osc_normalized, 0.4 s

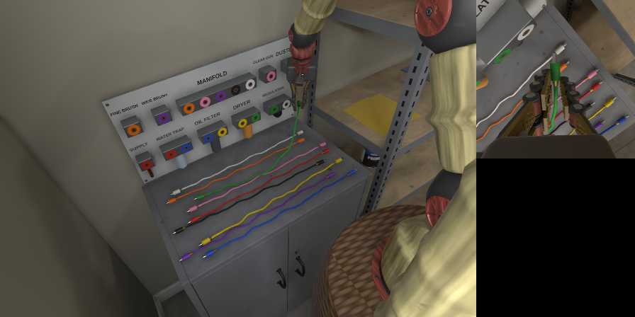R 731 -164 194, 16 -8 -98, -52 -85 -2, 12. Base. Camera -45 309 781, 71 -19 -68, -36 -93 -11

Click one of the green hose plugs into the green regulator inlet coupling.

[-0.010, 0.107, -0.099, -0.019, -0.004, 0.461, 1.00, 0.000, 0.000, 0.000]
